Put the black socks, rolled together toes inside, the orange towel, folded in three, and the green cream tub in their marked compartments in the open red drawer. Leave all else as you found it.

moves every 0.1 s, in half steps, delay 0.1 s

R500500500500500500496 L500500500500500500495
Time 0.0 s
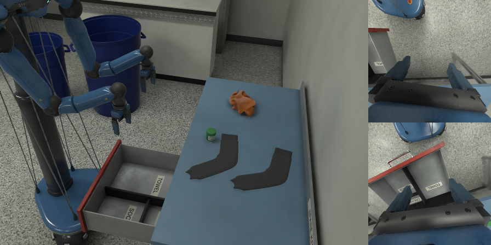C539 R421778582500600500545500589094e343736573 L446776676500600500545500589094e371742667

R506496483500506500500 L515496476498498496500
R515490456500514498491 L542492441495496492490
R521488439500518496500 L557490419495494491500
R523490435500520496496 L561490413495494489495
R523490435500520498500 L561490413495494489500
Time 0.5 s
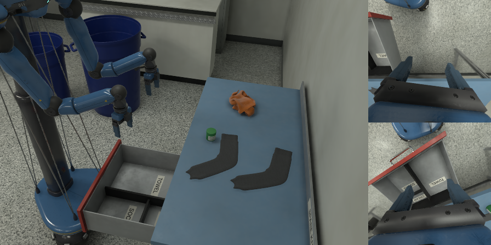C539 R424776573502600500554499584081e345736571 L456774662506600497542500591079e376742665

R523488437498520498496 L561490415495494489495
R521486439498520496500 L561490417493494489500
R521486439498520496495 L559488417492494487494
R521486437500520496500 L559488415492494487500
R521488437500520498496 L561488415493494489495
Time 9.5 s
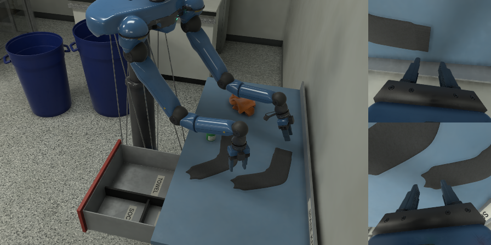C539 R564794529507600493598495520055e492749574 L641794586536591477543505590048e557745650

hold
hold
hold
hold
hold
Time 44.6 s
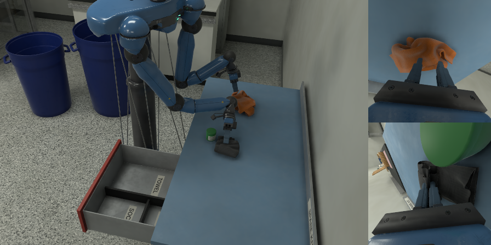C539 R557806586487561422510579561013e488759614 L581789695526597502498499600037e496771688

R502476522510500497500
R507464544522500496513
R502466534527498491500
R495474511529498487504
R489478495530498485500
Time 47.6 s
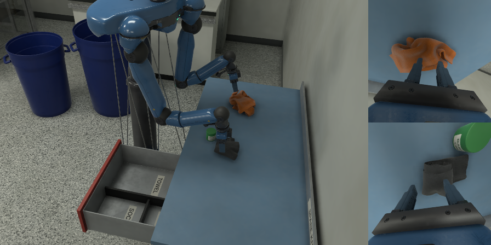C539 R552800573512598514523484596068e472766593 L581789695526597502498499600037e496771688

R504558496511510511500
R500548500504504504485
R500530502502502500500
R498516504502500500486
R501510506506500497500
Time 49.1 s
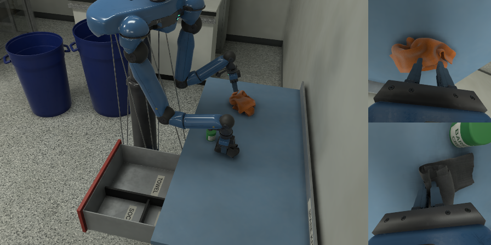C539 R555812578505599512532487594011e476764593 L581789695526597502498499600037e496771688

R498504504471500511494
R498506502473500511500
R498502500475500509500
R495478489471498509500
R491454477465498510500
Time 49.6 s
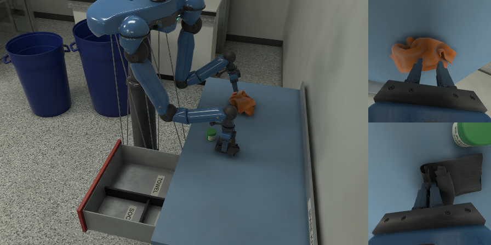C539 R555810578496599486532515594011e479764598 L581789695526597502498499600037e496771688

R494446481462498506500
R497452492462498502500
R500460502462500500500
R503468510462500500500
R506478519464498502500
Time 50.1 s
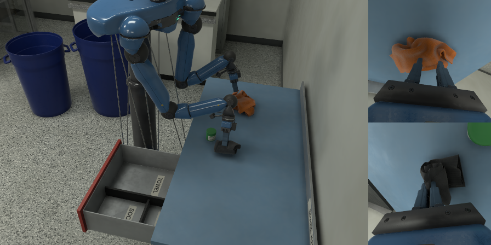C539 R554798576492588453530547583010e480763603 L581789695526597502498499600037e496771688

R509488529464496506500
R513504547469492511500
R517524563476490517500
R515542567484486518500
R513552559492486515510
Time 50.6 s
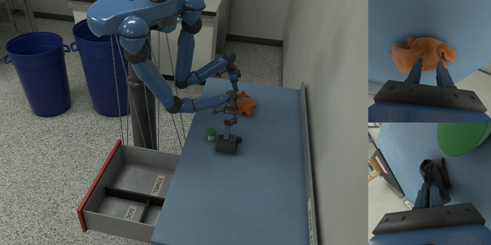C539 R557799588489570429518572567010e485760612 L581789695526597502498499600037e496771688

R506532532497490508500
R501506508500496502514
R500496498
R500494500
R502482520509500493500
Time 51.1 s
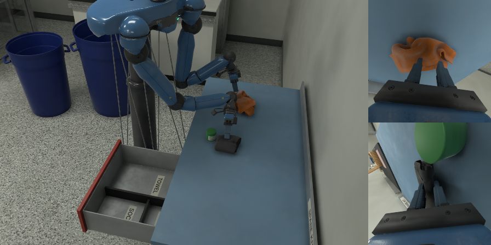C539 R559804594489567427510574566024e488758616 L581789695526597502498499600037e496771688

R504468538519500486505
R502466532524498483500
R500470516526496483504
R496472498528496485500
R495474491530496485504
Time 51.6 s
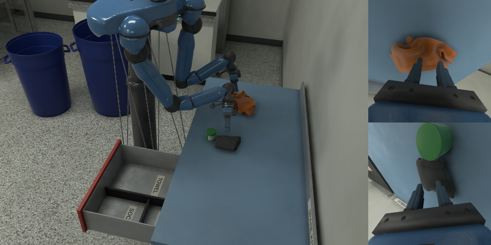C539 R559797600501581442518557580033e483761615 L581789695526597502498499600037e496771688

R495474489528496485500
R495474489529496487510
R494480487529496489500
R496486482529496491522
R496494478531494492500
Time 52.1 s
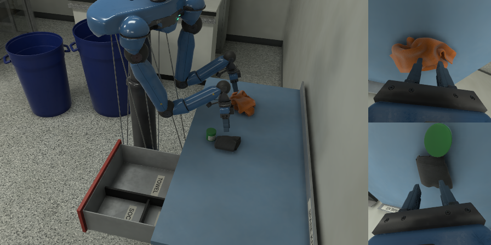C539 R558790597514593467520530593054e476765608 L581789695526597502498499600037e496771688

R495500476532494496531
R497504472532494498500
R497504474530494499500
R496502484518496500500
R498500496506498499500
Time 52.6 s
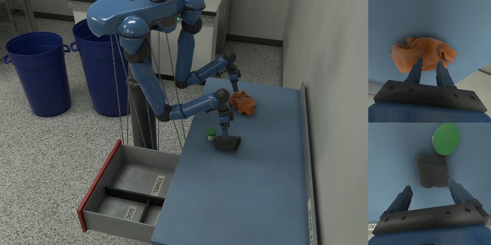C539 R557790590519598497515501599092e474766601 L581789695526597502498499600037e496771688

hold
hold
R497530510497502512500
R496558521499504524500
R498562518498504522500
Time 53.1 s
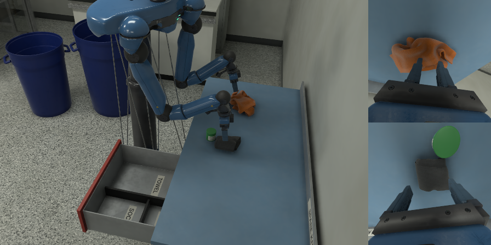C539 R556795592512599497515501599092e474766601 L581789695526597502498499600037e496771688

R497556512498502516500
R497550508499500510500
R498546502501500506500
R498544500
R500540500500500502490
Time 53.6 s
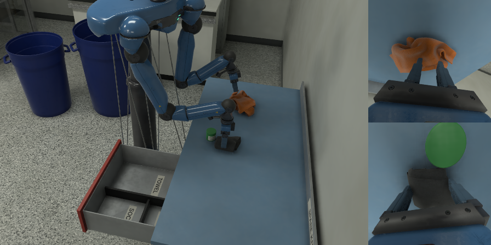C539 R556810594500600496516504599092e477764602 L581789695526597502498499600037e496771688

R500524500500500502490
R500508500502500500490
hold
R498508500504500502490
R498508500504500502490
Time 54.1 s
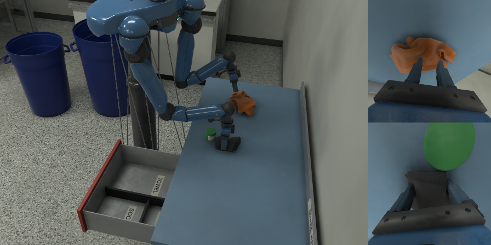C539 R556813594500600496516503599082e477764602 L581789695526597502498499600037e496771688

R498508502504500500490
R498508502504500500490
R498510502506500501490
R498510502506500501490
R498510502504500500490
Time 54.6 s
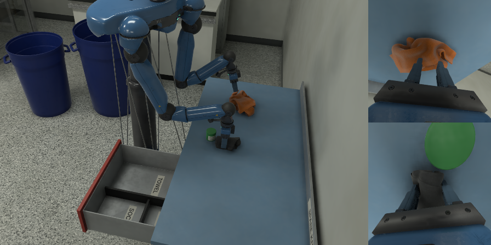C539 R556813594500600498517502599055e477764601 L581789695526597502498499600037e496771688

R498510500504500500490
R498510502504500502490
R498510502502500502490
R498510502502500500490
R496510502502500500490
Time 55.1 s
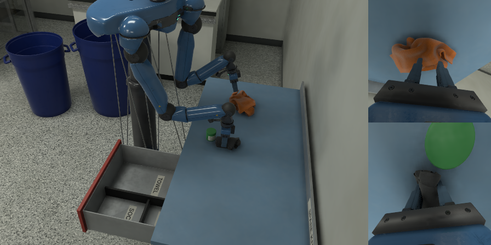C539 R556813594500600499517501599032e477764601 L581789695526597502498499600037e496771688

R496510500502500502490
R498510500502500502490
R498510500502500502490
R498510502502500500490
R498510500502500500490
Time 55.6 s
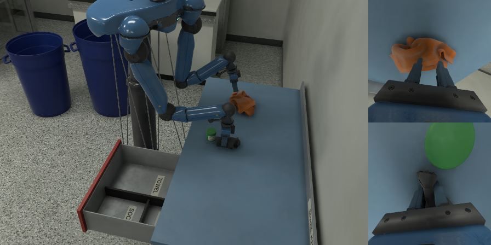C539 R556813594500600499517501599025e477764601 L581789695526597502498499600037e496771688

R498510500502500500490
R498510500502500502490
hold
hold
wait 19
R489474477499506494500
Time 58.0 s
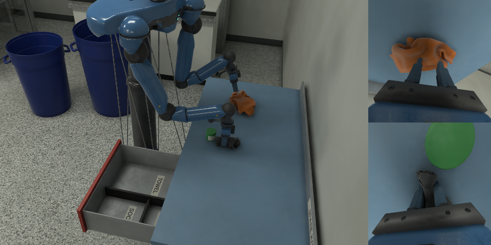C539 R556813594500600499516501599024e477764601 L581789695526597502498499600037e496771688

R479440452499512488500
R467434441499516488500
R453444441499522490500
R435462443499528492500
R421480444497532494500
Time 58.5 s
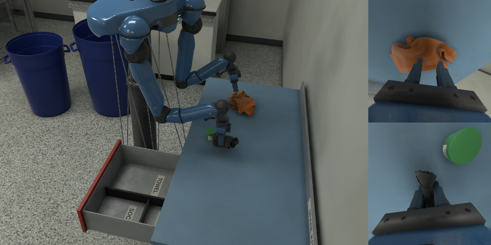C539 R549800582508600498528499596023e469767599 L581789695526597502498499600037e496771688

R413490445498536496500
R409494444500538496500
R409496444498538496500
R409496444498538496500
R409496444498536496500
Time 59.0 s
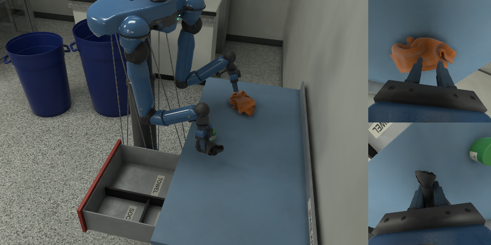C539 R525797567512599493558498582023e451771600 L581789695526597502498499600037e496771688

R409498444498536496500
R411500443500538496500
R411502443502538498500
R411506441502536502500
R411510439502536502500
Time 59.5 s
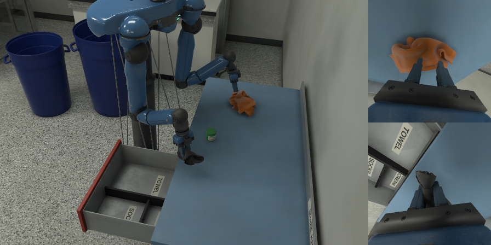C539 R500797552514598489582495557023e438771608 L581789695526597502498499600037e496771688

R411512439504536504500
R411516441504536504500
R413518441504536504500
R413518439507536505500
R413516439507536505500
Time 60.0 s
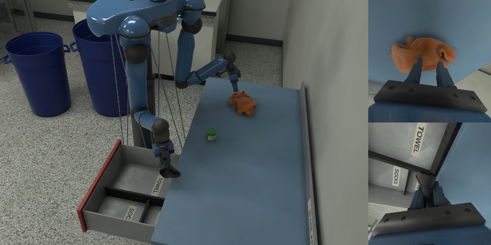C539 R475800536508599490596495527023e440771610 L581789695526597502498499600037e496771688

R411518439507536505500
R411518439507536505500
R413518439506536503500
R415522445504532504500
R420532452504528504500
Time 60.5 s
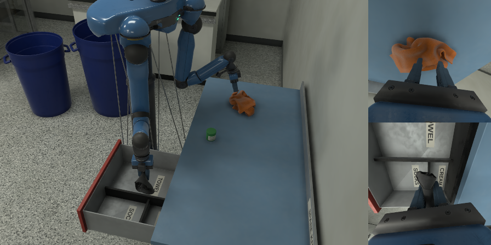C539 R450805520503600496600497494022e443771598 L581789695526597502498499600037e496771688

R430548466504522504500
R437562477502516504500
R445576490502508502500
R449586498
R452592501500502502500
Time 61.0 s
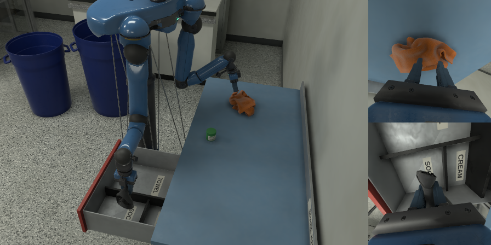C539 R431820512501600499597499477022e441770591 L581789695526597502498499600037e496771688

R456586503
R474552501
R494514499500500500500
R500500500
hold
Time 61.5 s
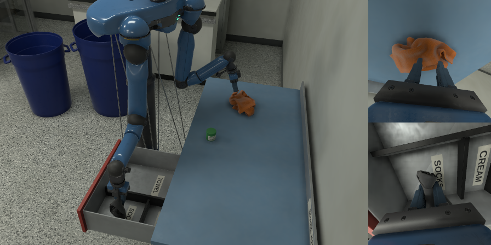C539 R422837512500600500597500477022e439770590 L581789695526597502498499600037e496771688

hold
R500500500500502500500
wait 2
R500498500
hold
R498516498
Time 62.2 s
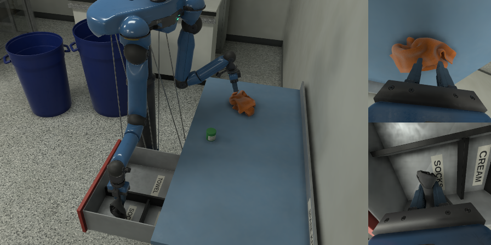C539 R423837512500600500597500477022e439770590 L581789695526597502498499600037e496771688

R491550495
R485574494
R483576494
R484568498
R484558502
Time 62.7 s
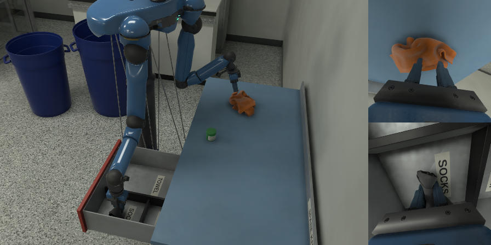C539 R419854511500600500597500477022e438769585 L581789695526597502498499600037e496771688

R486542504
hold
R498504502
hold
hold
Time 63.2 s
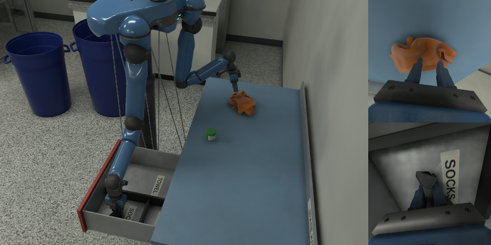C539 R417860511500600499597500477022e436768581 L581789695526597502498499600037e496771688

hold
hold
R500502502500502500510
R500502502500502500504
hold
R500504502
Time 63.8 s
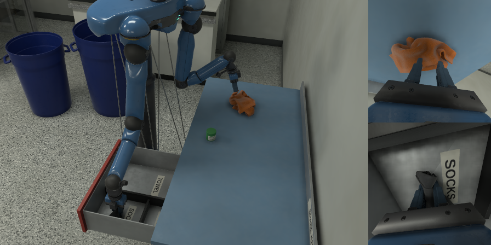C539 R417860511500600499597500477022e436768582 L581789695526597502498499600037e496771688

hold
hold
R500500502502500500525
hold
hold
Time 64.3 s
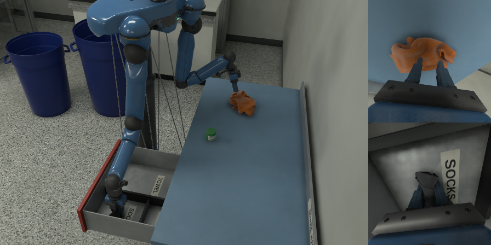C539 R417860511500600500597500477028e436768581 L581789695526597502498499600037e496771688

hold
hold
hold
R500500500500500500520
R500498500
